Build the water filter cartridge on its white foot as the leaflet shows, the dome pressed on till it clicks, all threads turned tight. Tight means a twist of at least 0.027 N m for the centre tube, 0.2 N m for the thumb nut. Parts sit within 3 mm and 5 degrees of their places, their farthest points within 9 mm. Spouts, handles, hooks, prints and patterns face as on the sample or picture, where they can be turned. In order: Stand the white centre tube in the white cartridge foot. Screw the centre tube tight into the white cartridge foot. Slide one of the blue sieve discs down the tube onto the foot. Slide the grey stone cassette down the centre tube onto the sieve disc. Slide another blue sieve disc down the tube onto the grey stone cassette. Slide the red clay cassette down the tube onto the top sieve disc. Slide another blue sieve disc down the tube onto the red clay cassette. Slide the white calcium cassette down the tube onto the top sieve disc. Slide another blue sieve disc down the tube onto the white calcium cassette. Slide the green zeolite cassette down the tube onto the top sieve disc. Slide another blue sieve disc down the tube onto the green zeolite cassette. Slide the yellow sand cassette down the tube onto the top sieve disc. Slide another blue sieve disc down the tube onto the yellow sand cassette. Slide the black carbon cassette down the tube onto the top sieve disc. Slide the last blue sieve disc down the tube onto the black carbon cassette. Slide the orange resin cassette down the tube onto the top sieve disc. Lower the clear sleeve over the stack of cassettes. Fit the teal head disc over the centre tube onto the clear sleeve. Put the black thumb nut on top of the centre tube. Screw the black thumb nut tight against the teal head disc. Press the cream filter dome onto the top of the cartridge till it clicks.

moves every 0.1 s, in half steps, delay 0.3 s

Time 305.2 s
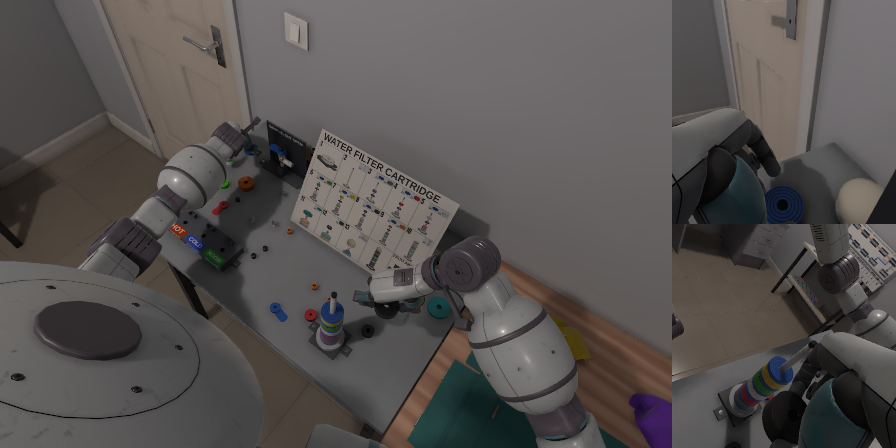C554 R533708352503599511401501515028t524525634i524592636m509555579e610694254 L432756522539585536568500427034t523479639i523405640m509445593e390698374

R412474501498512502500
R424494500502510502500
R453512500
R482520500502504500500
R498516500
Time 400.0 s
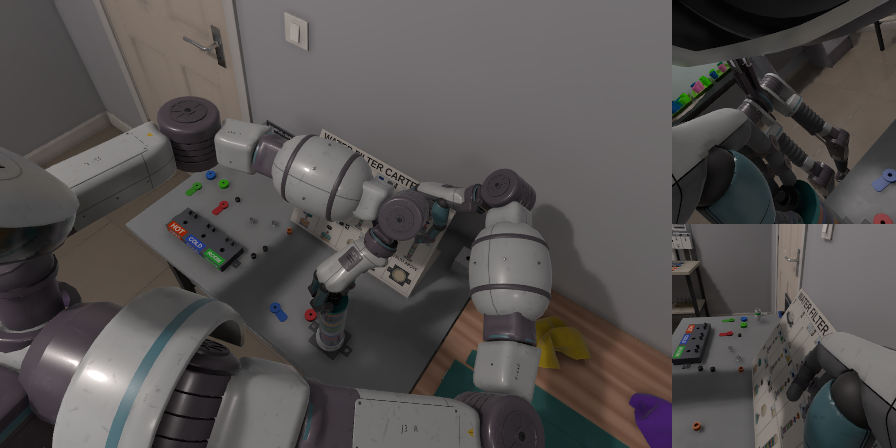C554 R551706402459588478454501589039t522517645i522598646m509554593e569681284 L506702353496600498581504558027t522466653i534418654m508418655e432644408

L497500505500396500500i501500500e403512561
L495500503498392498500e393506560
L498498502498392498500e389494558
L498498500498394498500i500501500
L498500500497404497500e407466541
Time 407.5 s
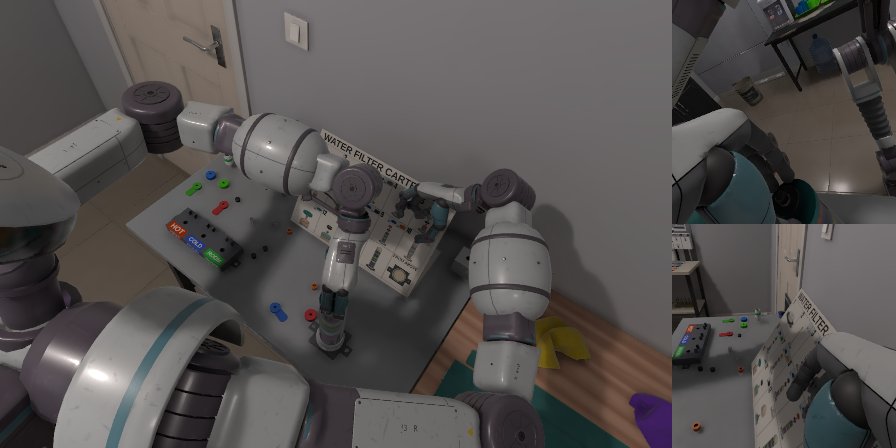C554 R551706402459588478454501589039t522517645i522598646m509554593e569681284 L505702354499600498498502600040t522473653i534412655m509412654e408645423

L498498500498434498500
L498500500498440498500
L498502500500444498500e483450502
L498500498500446498500e485506505
L499500496500442498500e484574507
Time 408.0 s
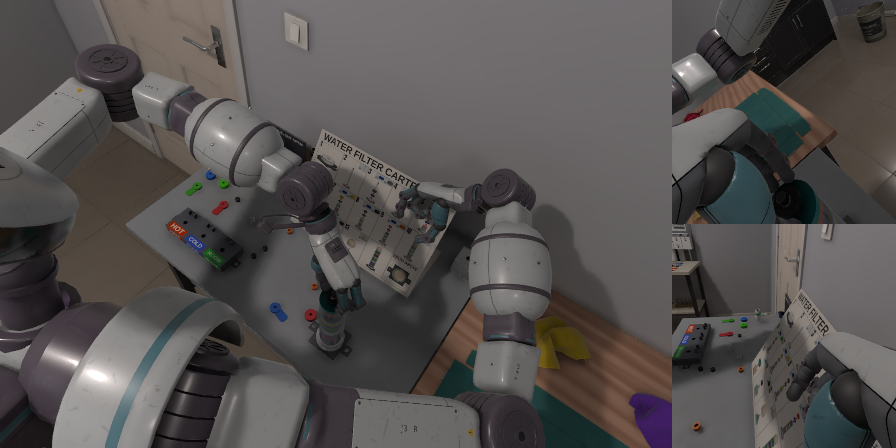C554 R551706402459588478454501589039t522517645i522598646m509554593e569681284 L505702353502600498430503571040t521472653i533412655m509412654e391630430

L500500500500436498500e491588504
L500498502502432498500
L500498500502424498500
L503500497502416498500
L503500497502406500500e578532472
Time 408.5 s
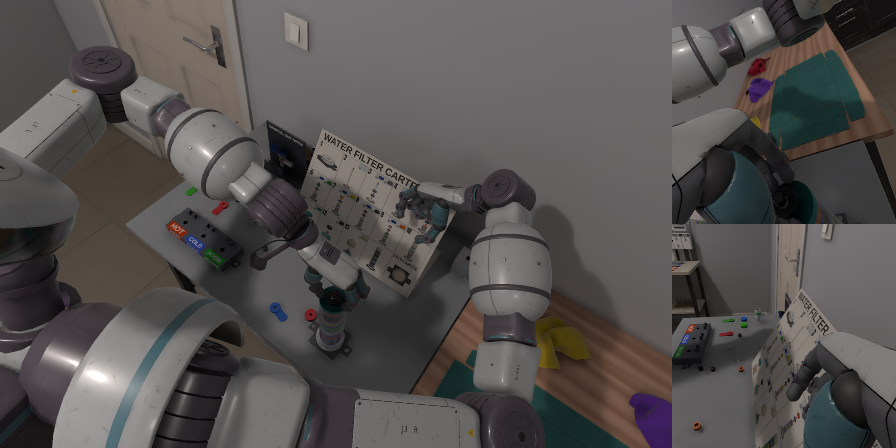C554 R551706402459588478454501589039t522517645i522598646m509554593e569681284 L505702353503600499403503525040t521472653i533412655m509412654e388635431

L503500497504398501500
L502500498504394501500e618526448
L503502497504394501500
L500498498506420501500
L498498498505462503500
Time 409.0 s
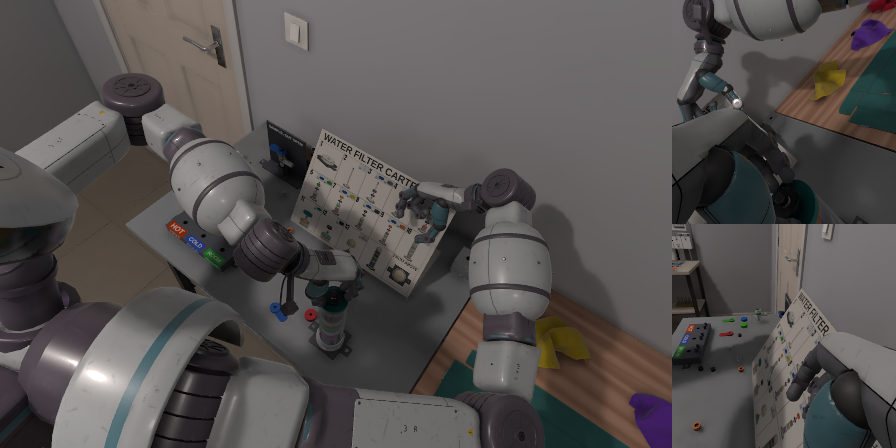C554 R551706402459588478454501589039t522517645i522598646m509554593e569681284 L505702353504600501414503448040t521472653i533412655m509412654e402646425

L498500500503490503500
hold
hold
hold
L500500500502508500500t500498500i500502500m500501500
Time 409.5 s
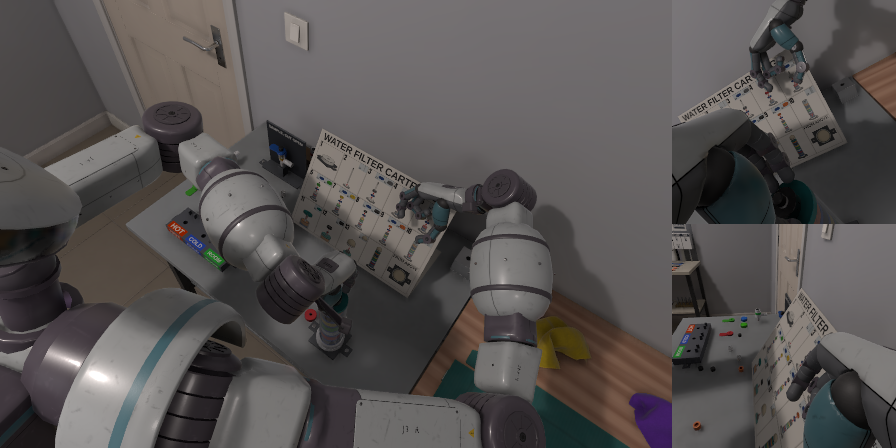C554 R551706401459588478454501589039t522517645i522598646m509554593e569681284 L506702353502600503455504411039t521472653i533412655m509412654e419653416

L498500500500522500500t500495500i500505500m500504500e481480514
L498500502500554500500m500504500
L498500502500588500500t500496500i500505500m500504500e409460552
L495500505498606500500t500496500i500505500m500504500
L495500505496608499500t500501500i500505500m500504500e383468550
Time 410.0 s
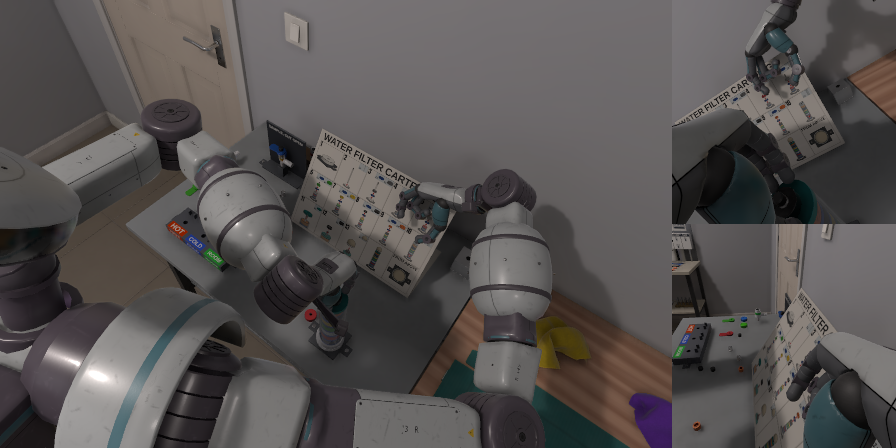C554 R551706401459588478454501589039t522517645i522598646m509554593e569681284 L505702353502600504448505414036t522470653i533414655m509414654e418651417

L497500503496600499500i500505500m500505500
L502500502496592499500t500494499i500503499m500501499
L502502500496582499500t501482496i499507498m500505498
L500502502496570499500t502472492i498511496m500509496e472450508
L500500502496562499500t503470491i498513496m499511496e491438502
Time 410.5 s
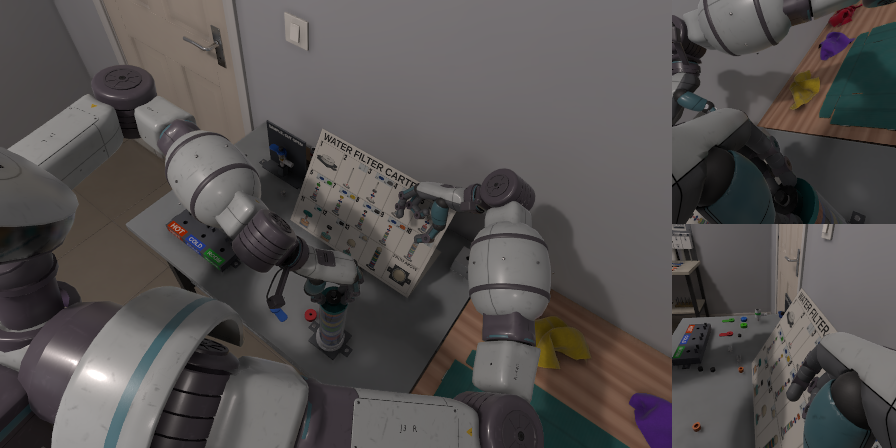C554 R551706402459588478454501589039t522517645i522598646m509554593e569681284 L505702353503600502401504484029t522469653i534419655m509419655e394641429

L502500502498560500500t503469490i498514495m499513495
L503500503498560500500
L503500503498560500500e511520496
L502500500496560499500i498514496e517538496
L502500500498560500500
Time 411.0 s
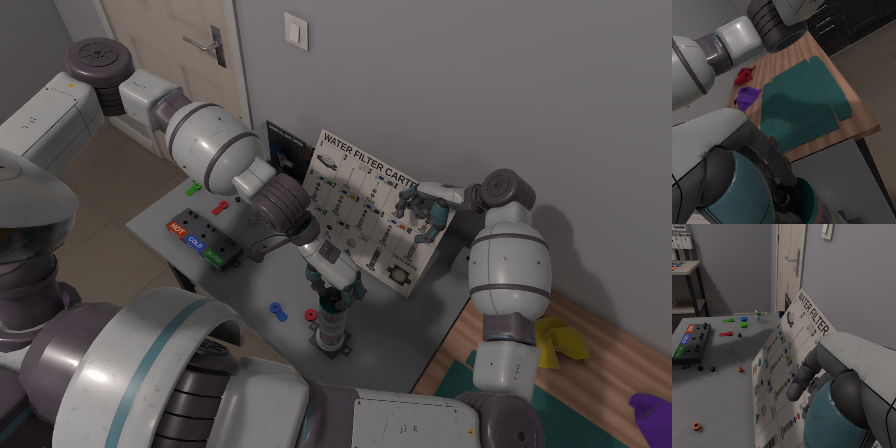C554 R551706402459588478454501589039t522517645i522598646m509554593e569681284 L505702353503600499412503547027t521468653i534420654m508420654e388629431

L502500500498570500500
L502500498498582500500e559564476
L502500498500592502500t506471491i498516495m500510496
L502500498500602502500e598528456
L500500498500608502500
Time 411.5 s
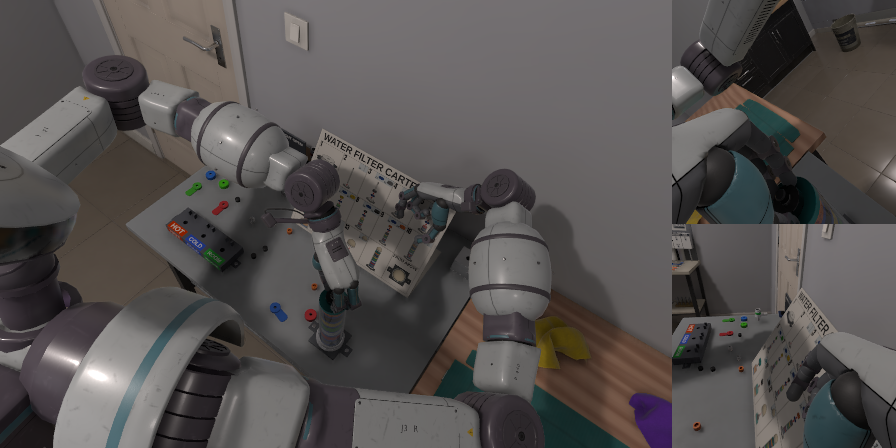C554 R551706402459588478454501589039t522517645i522598646m509554593e569681284 L505702354502600497451503587026t519467653i534420655m508422654e394639429

L500500498500610500500e609496442
L500500498502610500500t508471491i497517495
L500500500502610500500e598476437
L500500500502586502500
L500502502503544503500
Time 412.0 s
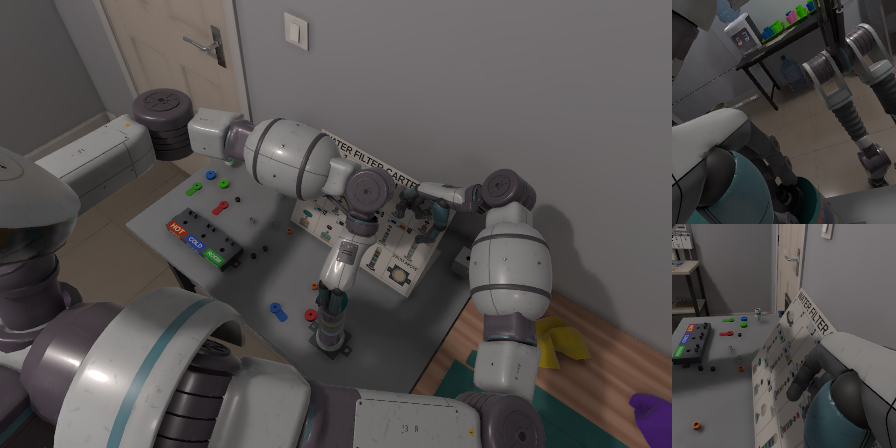C554 R551706402459588477454501589039t522517645i522598646m509554593e569681284 L506702353499600495540505592025t518466653i534419655m509422654e418647417

hold
Lt498470490m499508496
hold
hold
L498500502500498502500t499484496i499509497m500504498
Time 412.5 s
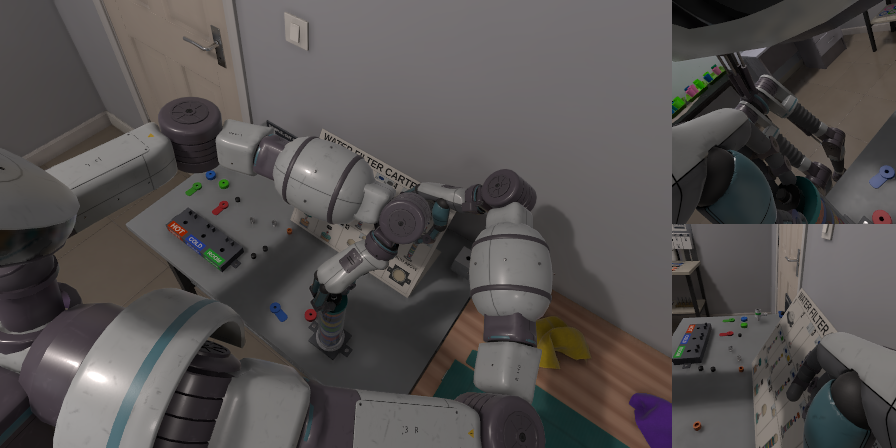C554 R551706401459588478454501589039t522517645i522598646m509554593e569681284 L506702353497600498584504554027t526468654i533418655m509423654e433644408

Lt501500500i500501500m501500500
L498500502498496500500t501501500i500499500
L498502502500496500500i500499500m500499500
L499502504500494500500t500501500i500499500m500499500
L500502502500494500500t501501500i500498500m500498500
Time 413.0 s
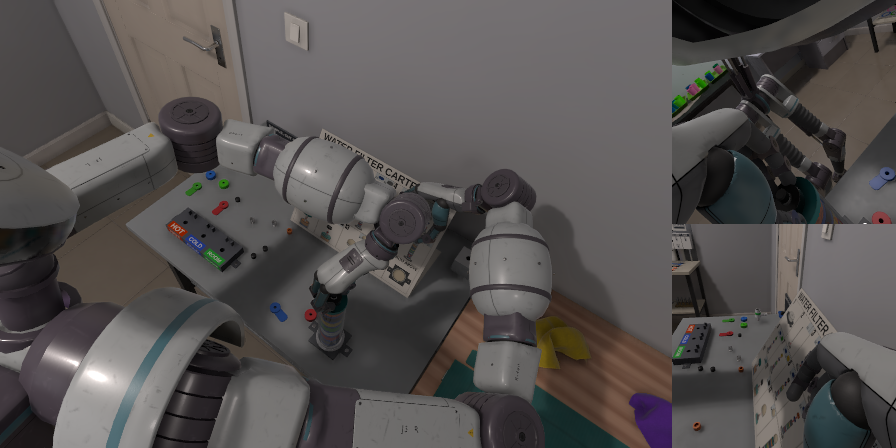C554 R551706402459588478454501589039t522517645i522598646m509554593e569681284 L506702353496600498583504555028t526468654i533418655m508422654e433644408

L500502502500488500500t501505500i500495500m500494500
L500500502500480500500t498506500i500494500m500491500e485500511
L500500502500452500500t497505499m500493500
L500500502500426500500t496502499i500499499e440512542
L497502503498412500500t497498499
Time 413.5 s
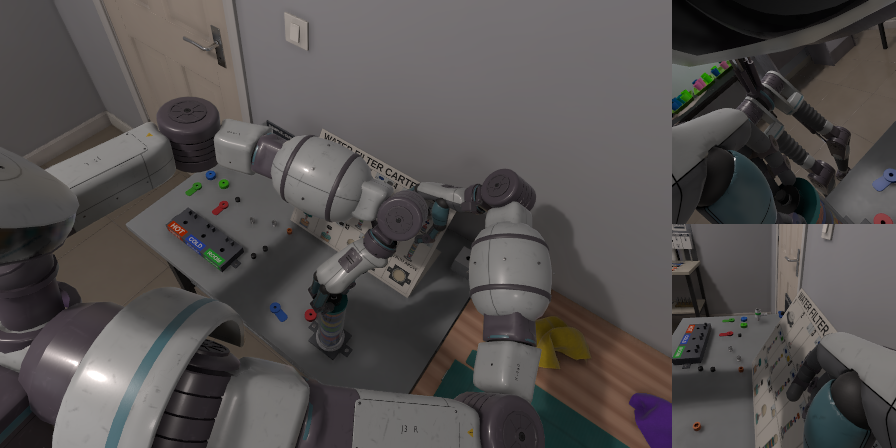C554 R551706402459588478454501589039t522517645i522598646m509554593e569681284 L506702353496600498579504562035t526471654i533414655m509418654e430644409

L497500503498414500500e417508549
L498498502498444500500t499498500i501500500
Lt500495500i500502500m500502500
Lt501489498i500505499m500505499
Lt500500501i500500501m500500501
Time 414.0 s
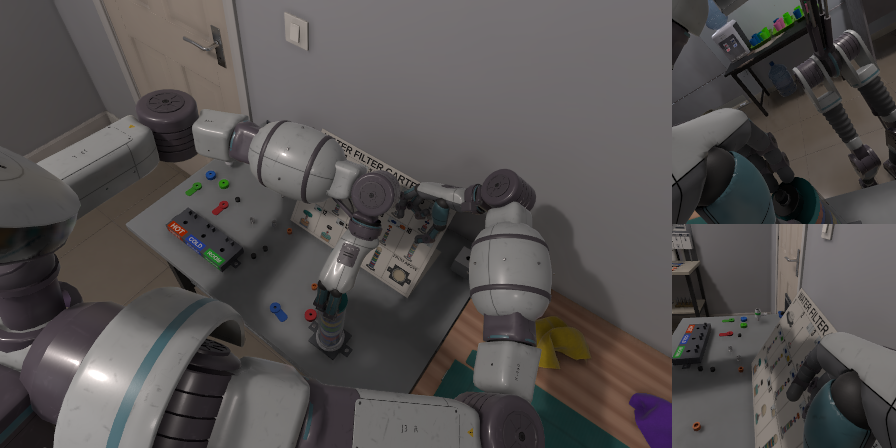C554 R551706402459588478454501589039t522517645i522598646m509554593e569681284 L505702354498600497525504597041t521473653i533412654m509412654e414646420

Li500498501
Li500499501m501500501
Lt500502500i500505500m500505500
L502502502500504500500i500506500
Li500506500m500505500
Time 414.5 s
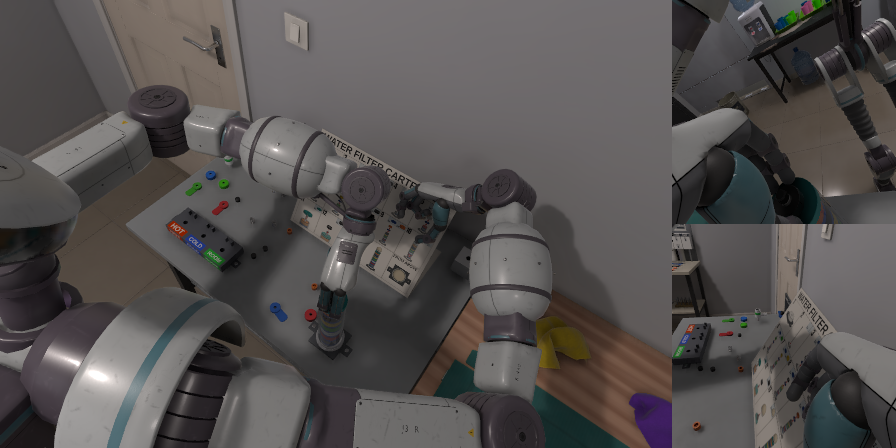C554 R551706402459588478454501589039t522517645i522598646m509554593e569681284 L506702353498600496521504598037t522470653i533413655m509414654e414646420

L502500500500504500500i500506500m500505500
L500500500500506498500i500501499m500505500
L500502500500506498500m500505500
L500502502500506500500t500494499i500506498m500502498
L502500502500508500500t501483497i499511498m500506497
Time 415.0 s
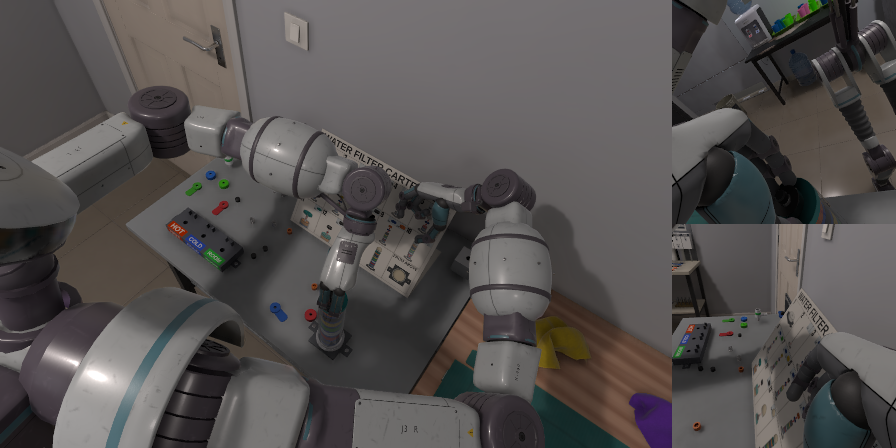C554 R551706402459588478454501589039t522517645i522598646m509554593e569681284 L505702353498600496524504597033t522472653i534418655m509420655e414647420

L502500502500514500500t502474493i498516496m499511495
L502500502500520500500t502473492i497516495m499512495
L502500500500528500500t502472492i497518495m499513495e530492484
L502500500500538500500t501473492
L502502500500548500500t500473492
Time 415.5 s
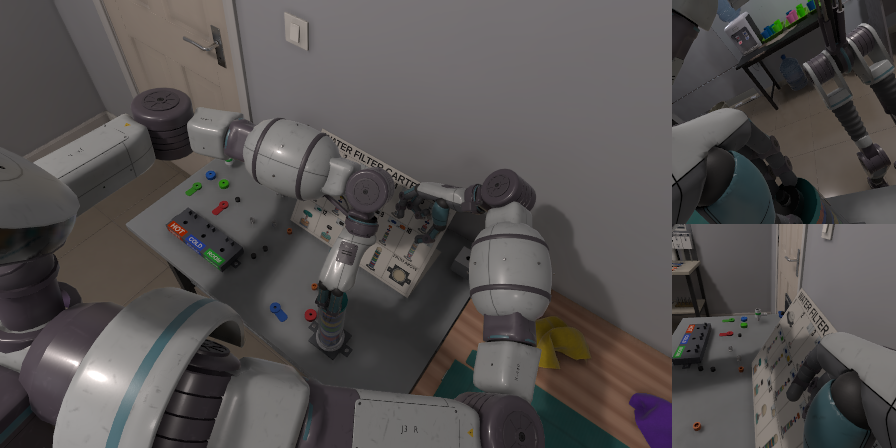C554 R551706402459588478454501589039t522517645i522598646m509554593e569681284 L506702353499600496531504595027t522469653i534419655m509422654e416647419

L502502502500556502500m500510496e548490468
L499502504502558502500
L499502504502558500500
L499502504500552500500t495473491i498520494m501508496e537488473
L499502504500544500500t496472491i498519494m500509495
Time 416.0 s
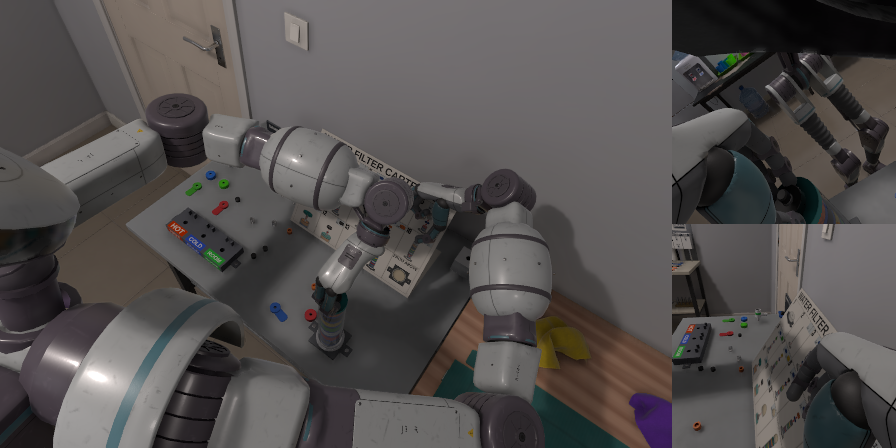C554 R551706401459588478454501589039t522517645i522598646m509554593e569681284 L506702353497600496563505578025t525468653i533419655m508426653e426646413

L499502506500528502500
L499502506500514502500
hold
hold
Lt495477494i498515496m501505497
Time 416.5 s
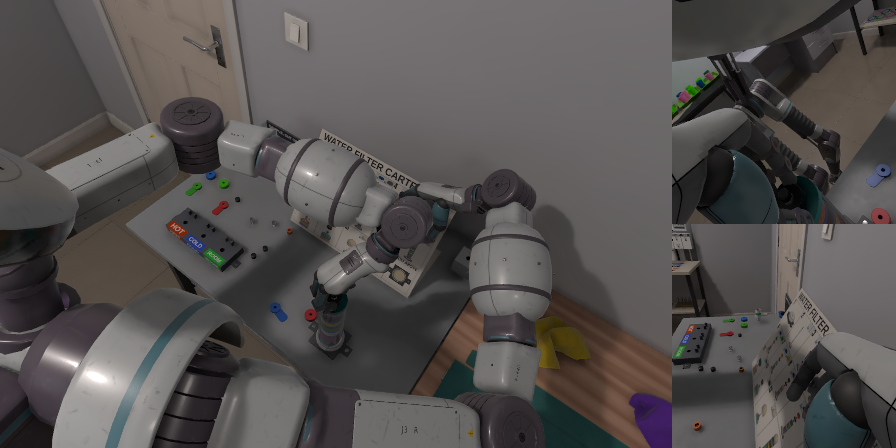C554 R551706401459588478454501589039t522517645i522598646m509554593e569681284 L506702352496600498587504549025t533468653i534419656m507427653e434643407

L498500508t492494498i499500498m501490500
L498498508t489513500i500485499m502480501
L496496507498504500500t489521500i501478499m501474502
L490494506496500499500t492523500i500478500m501473501
L485496503495494497500t497512500i500488500m500485500
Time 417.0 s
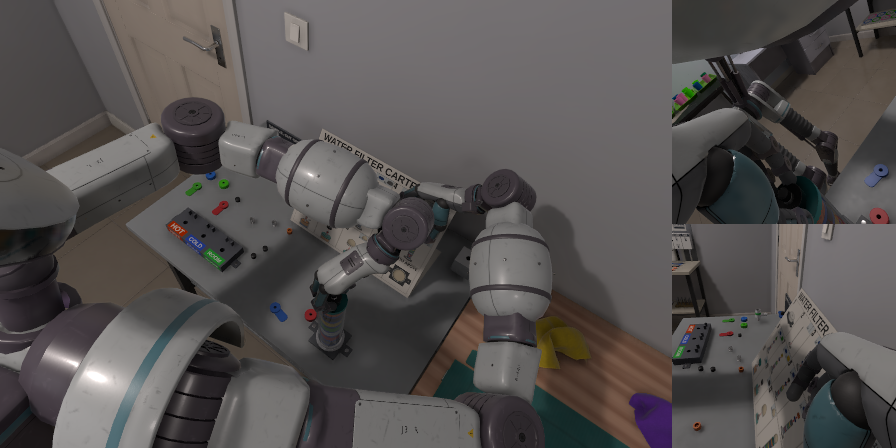C554 R551706401459588478454501589039t522517645i522598646m509554593e569681284 L506702353496600499587504548027t532468653i533417655m507424653e435643406

L476494509493486496500i500497500m500494500
L464494517491478494500e437512544
L456498525489470494500i500501500e419516554
L452500530487464493500e406522555
L451504536490462492500e401526552
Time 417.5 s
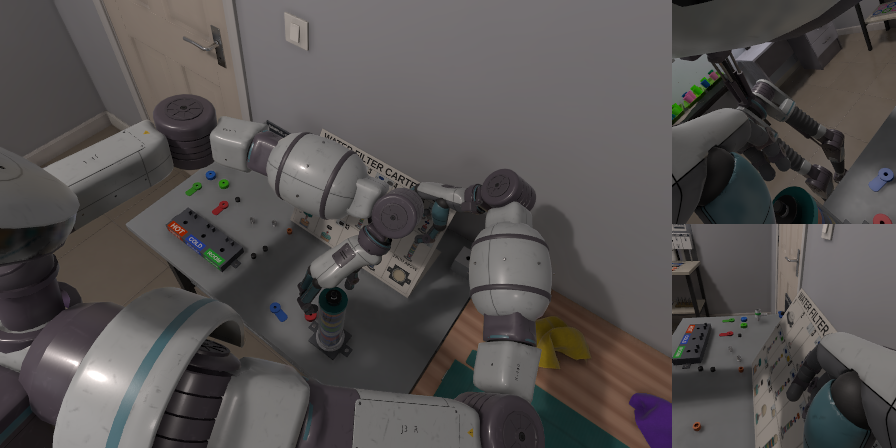C554 R551706401459588478454501589039t522517645i522598646m509554593e569681284 L502701355499600495584504554074t521489653i534395655m509395654e430644410

L455504539492462492500e398522545
L456510540493462494500e401522540
L460510542495462495500e402520534
L462510545495462495500e401518530
L462510545495462495500
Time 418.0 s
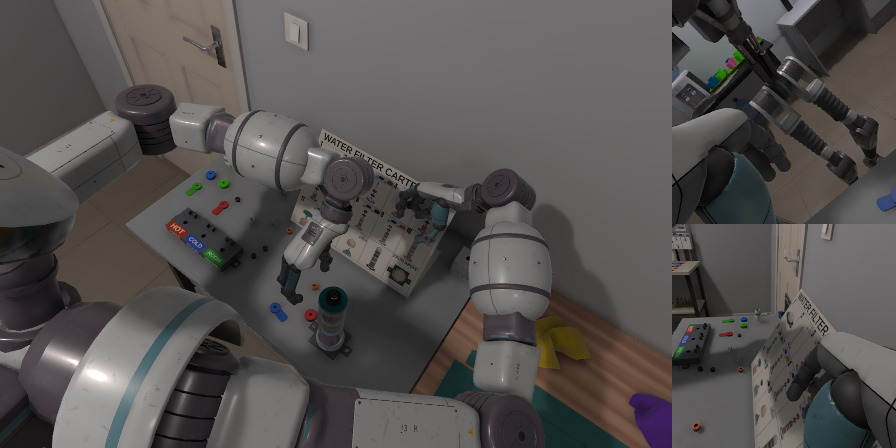C554 R551706402459588478454501589039t522517645i522598646m509554593e569681284 L490702363509599488563504578074t521489653i534395655m509395655e406649423

L462514545497462497500
L465514548498460498500
L467512548499460496500e405508512
L465514548499462496500e406506508
L465514548499462496500e409506503
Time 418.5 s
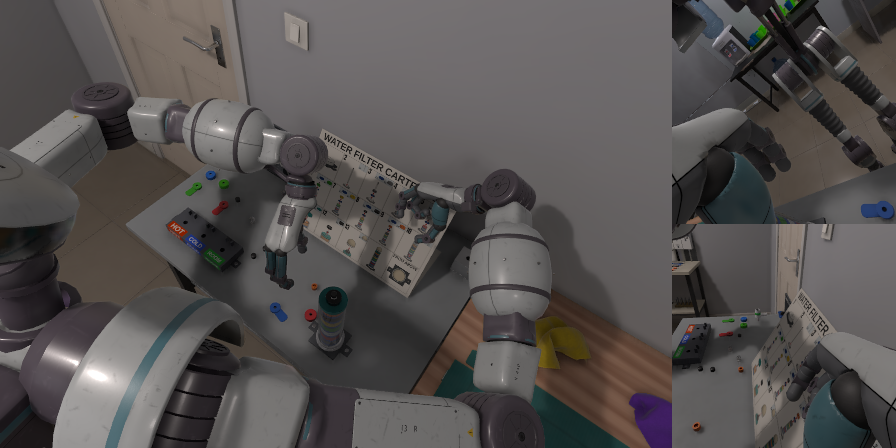C554 R551706402459588478454501589039t522517645i522598646m509554593e569681284 L481705375517598490532504595074t521489653i534395655m509395655e380654431

L467514548499462496500e412508499
L469514548501462496500e416506498
L469516548500462498500e419504495
L469514548500462498500e422502491
L468514550500462498500e423502489
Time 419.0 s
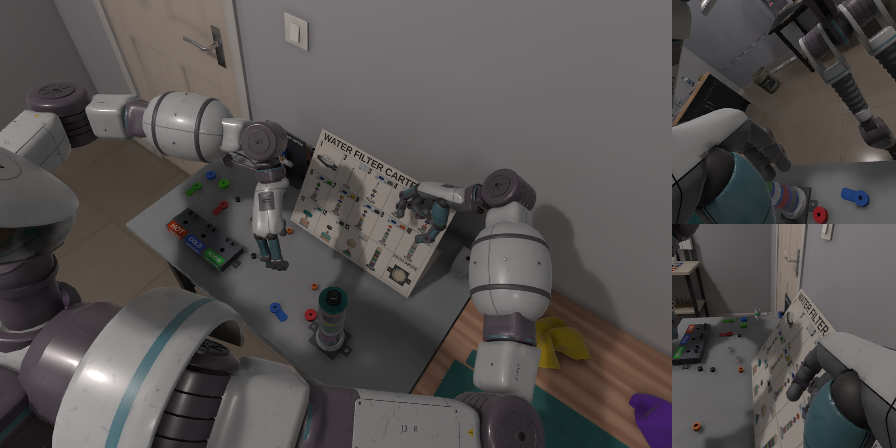C554 R551706402459588478454501589039t522517645i522598646m509554593e569681284 L472708388523597497496504600074t521489653i534395655m509395655e356655432

L469518548500462498500e427502488
L471516549500462498500e429500487
L470514551500462498500e432496485
L471516549500462498500
L471516549500462498500
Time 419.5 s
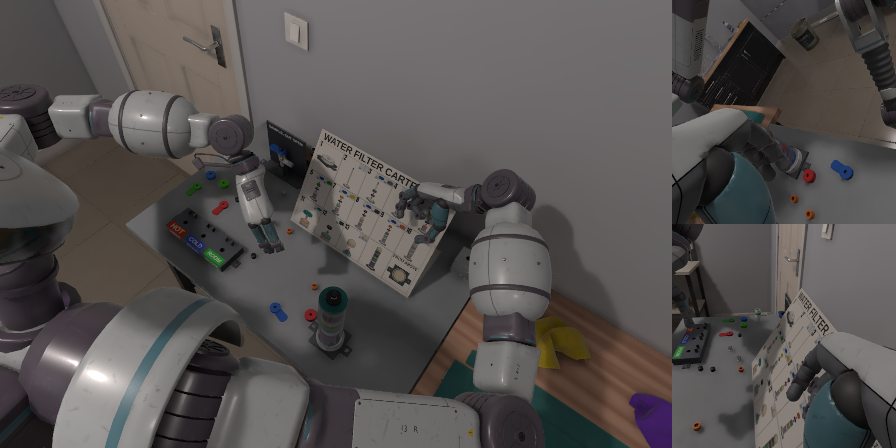C554 R551706402459588478454501589039t522517645i522598646m509554593e569681284 L464712401524597506462504592074t521489653i534395655m509395655e336656430

L472516551502462498500
L472516551502462498500
L472516551500462498500e454490486
L474516554500460500500e458488487
L473516556500460500500
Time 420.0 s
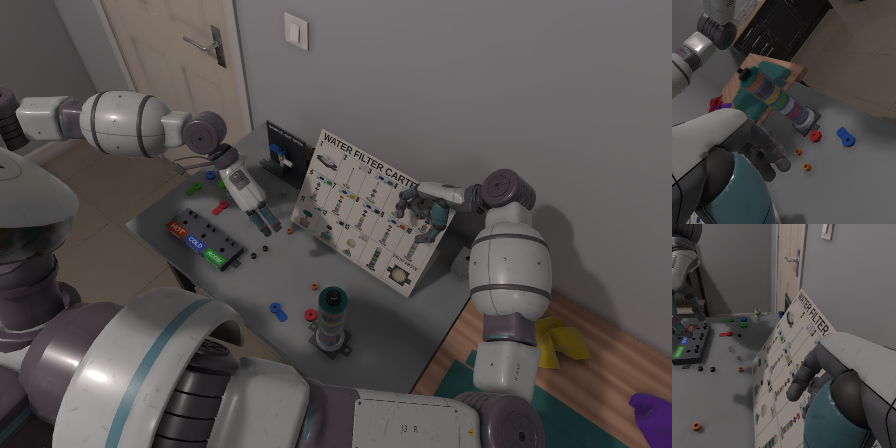C554 R551706402459588478454501589039t522517645i522598646m509554593e569681284 L456717417521597516429504571074t521489653i534395655m509395655e317656425

L476514554500462500500
L473516556500462500500
L475514556500462500500
L475514558500462500500
L477516558500462500500
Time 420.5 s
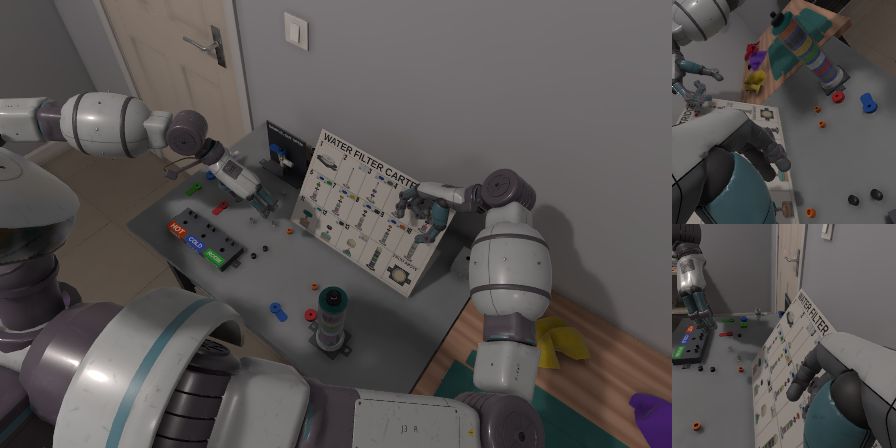C554 R551706402459588478454501589039t522517645i522598646m509554593e569681284 L449721430515597521411504544074t521489653i534395655m509395655e309654422

L477514560500462500500e485500493
L477514560498462502500
L476514562496462501500
L478516563496462499500
L478514565496462499500
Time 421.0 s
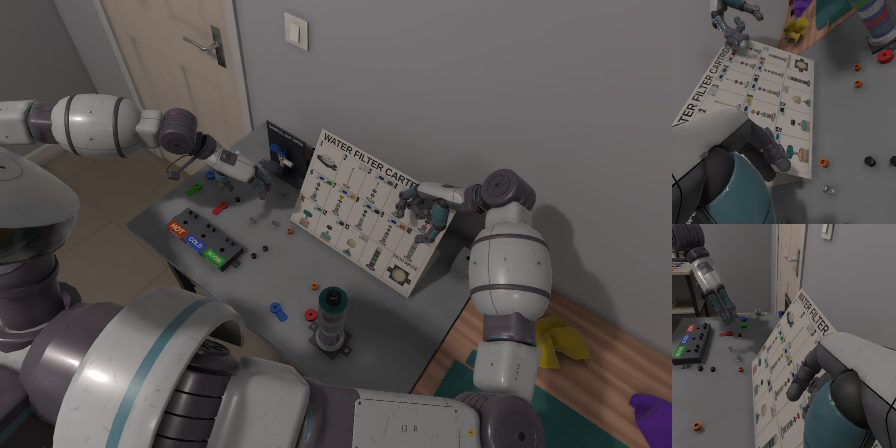C554 R551706402459588478454501589039t522517645i522598646m509554593e569681284 L442725446507597523401504510074t521489653i534395655m509395655e303655419

L479512567496462499500
L479514567496462499500
L481514568496462499500e506510501
L481512569494462499500e510508502
L483512570495464497500e512510503
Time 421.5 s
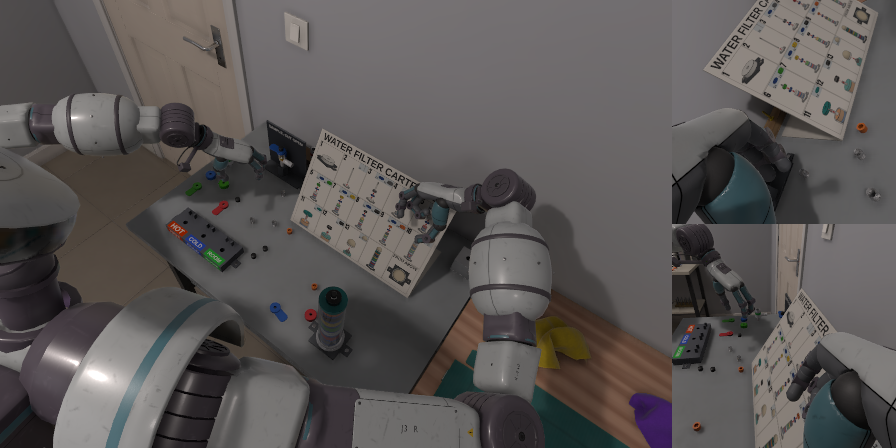C554 R551706402459588478454501589039t522517645i522598646m509554593e569681284 L436729463499598519403504475074t521489653i534395655m509395655e302658418

L482514572495464495500e514514503
L482516574495462495500e517516506
L485512577493462494500
L487512577493464494500
L489512577493464492500
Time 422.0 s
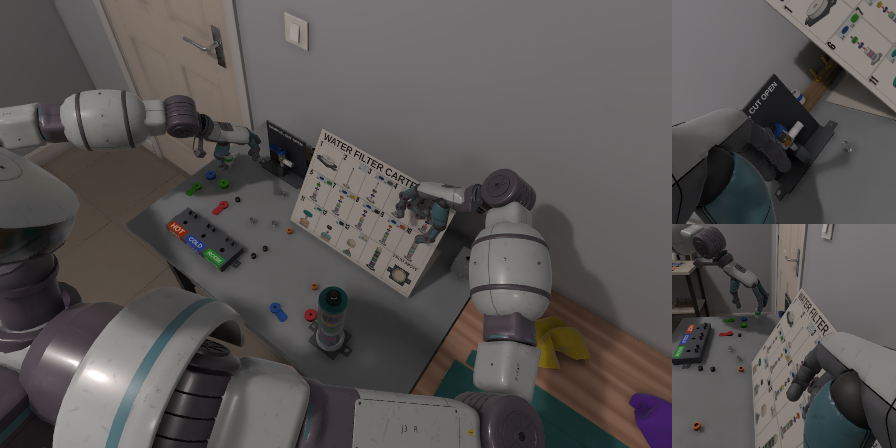C554 R551706402459588478454501589039t522517645i522598646m509554593e569681284 L431732481497599512418504443074t521489653i534395655m509395655e305661419

L489516577495464493500
L491516578496464491500e537514510
L495514579496464491500e541512511
L498512582496464489500e546514512
L504518577494464489500e550520513
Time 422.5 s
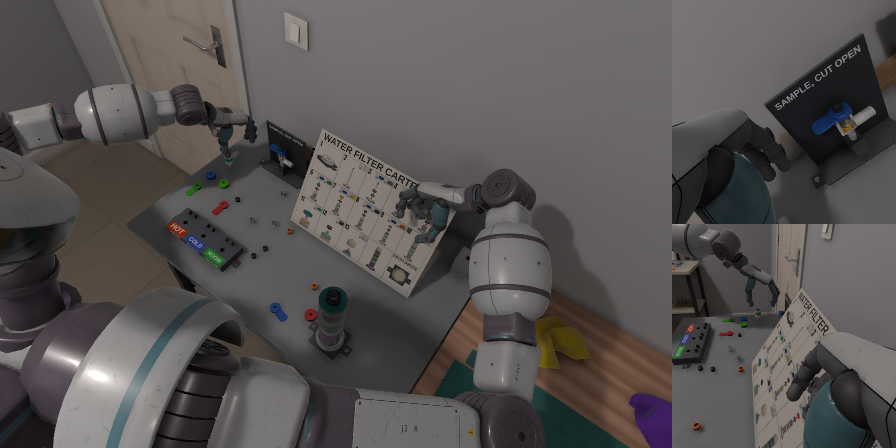C554 R551706402459588478454501589039t522517645i522598646m509554593e569681284 L427736502501600504442504419074t521489653i534395655m509395655e312665421

L508518575497464487500e553520512
L513518570499464487500
L520514566499466487500
L530514558499466485500
L541514548501464486500
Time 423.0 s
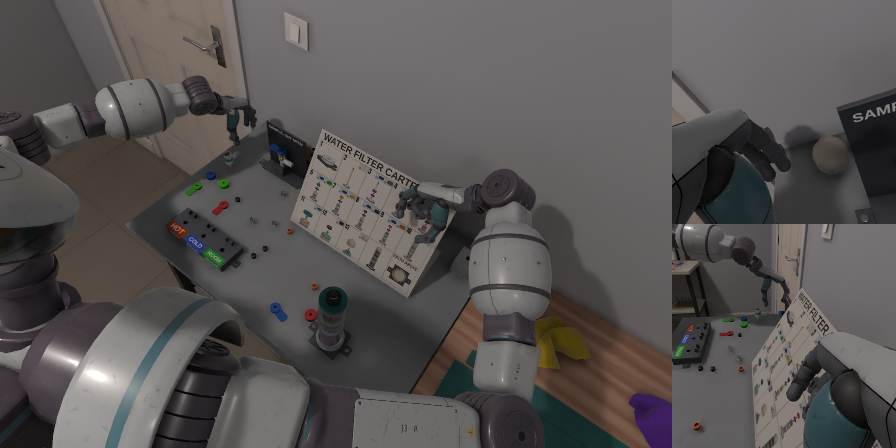C554 R551706402459588477454501589039t522517645i522598646m509554593e569681284 L428740522511599501472504404074t521489653i534395655m509395655e324669424

L554516532501464486500
L568514519501466484500e573518504
L577514503503470486500e569518501
L577510492505474489500e564518498
L560510487504482493500
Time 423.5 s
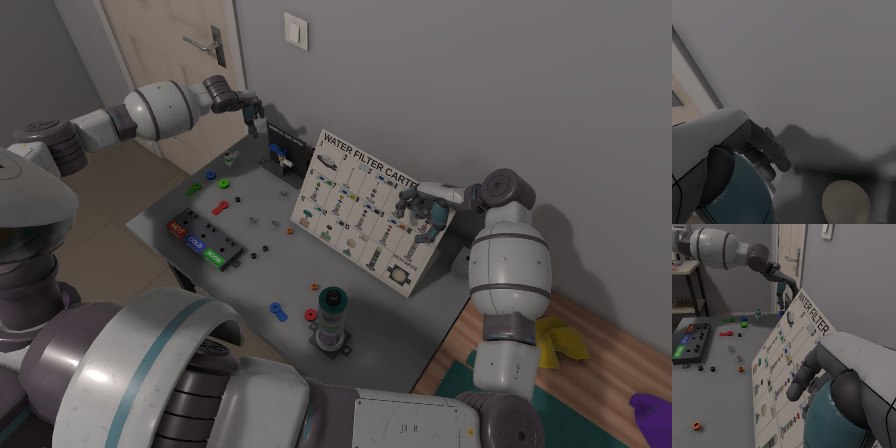C554 R551706402459588477454501589039t522517645i522598646m509554593e569681284 L438744535524597504504503400074t521489653i534395655m509395655e342675426

L539504490503490495500
L518502494
hold
L500500500500500500500
hold
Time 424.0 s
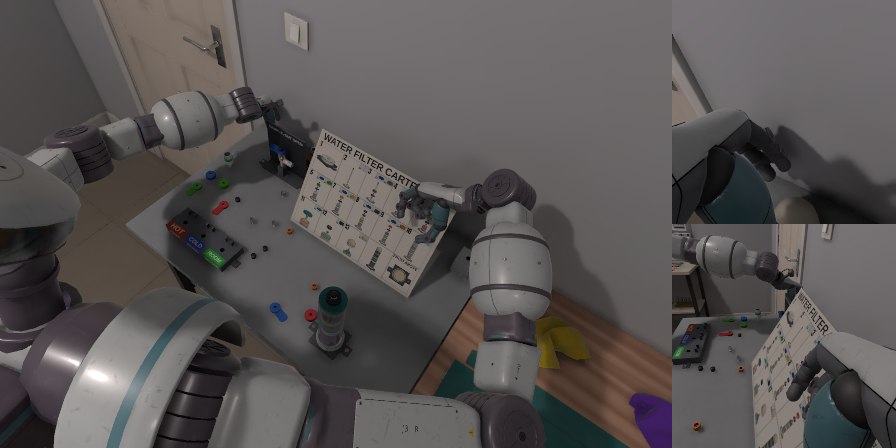C554 R551706402459588478454501589039t522517645i522598646m509554593e569681284 L453746534531595511522504403074t521489653i534395655m509395655e356679426

L500502500
L500508500
L498518500
L498532498
L498542500
L500544500
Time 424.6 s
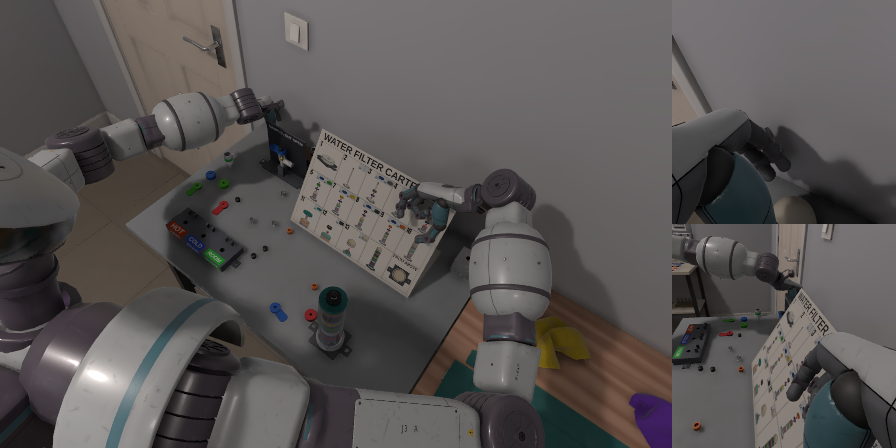C554 R551706402459588478454501589039t522517645i522598646m509554593e569681284 L453746534531594511522504403074t521489653i534395655m509395655e357679425

L502538500
L502530500
L500522500e509502498
L498514500e504498501
L500508500
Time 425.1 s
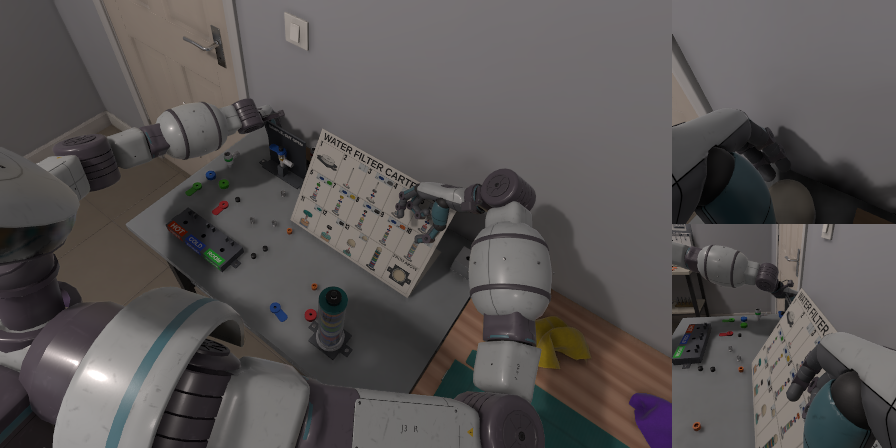C554 R551706402459588478454501589039t522517645i522598646m509554593e569681284 L453756534531595511522504403074t521489653i534395655m509395655e359684423

hold
hold
hold
Lt500497500i500503500m500504500
Lt500495500i500505500m500505500
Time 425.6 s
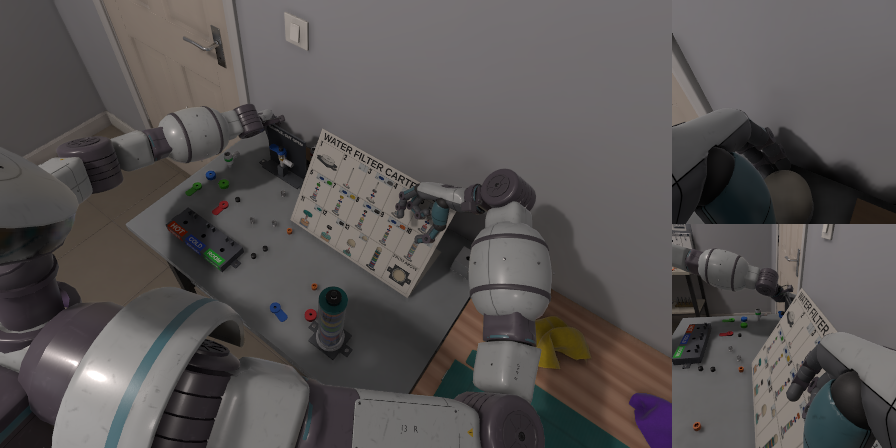C554 R551706402459588478454501589039t522517645i522598646m509554593e569681284 L453760534531595511522504403074t521489653i534395655m509395655e361684423

Lm500505500
Lt500496500i500505500m500505500
Lt500496500i500505500m500505500
Lt500496500i500505500m500505500
Lt500496500i500505500m500505500
Lt500496500i500505500m500505500
Lt500501500i500500499m500501500
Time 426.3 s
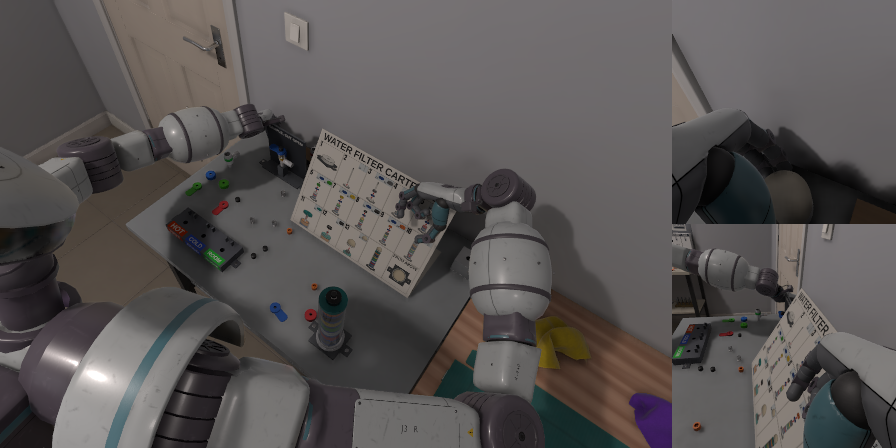C554 R551706402459588478454501589039t522517645i522598646m509554593e569681284 L453760534531595511522505403062t521484653i534402655m509401655e361684423

Lt500496499i500501499m500501499
Lt501492499i499503499m500503499
Lt501488499i499505500m500505499
L500494500t501490499i499506500
L500484500t500490499m500506499
L502466500i500507499
L502446498
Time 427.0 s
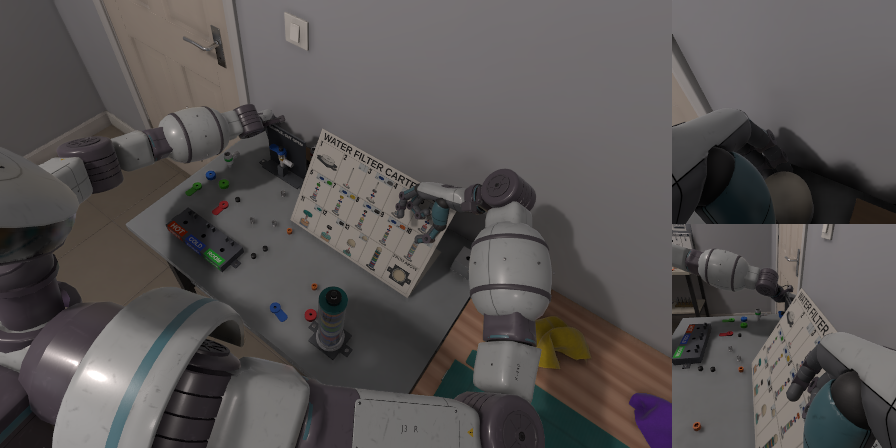C554 R551706402459588478454501589039t522517645i522598646m509554593e569681284 L453760534531595511522505403056t522480653i534405654m509404654e361684423

L505424495
L510404492500500502500e480460518
L517392487e486452519
L520392482497500503500e490452518
L528392475497502503500e497454516
